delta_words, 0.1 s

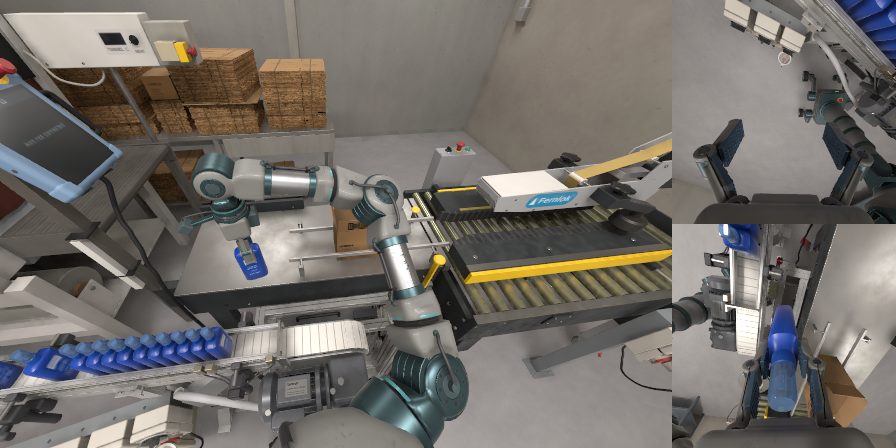R -215 450 339, 0 100 -1, -35 1 94, 33. L -553 491 -80, 0 100 0, 77 0 64, 96. Base. Head -39 46. Camera 834, 0 72 70, 100 0 0

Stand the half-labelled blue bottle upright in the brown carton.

R right 39 away 38 cw 1 close 33 L right 0 B500500500 E501500
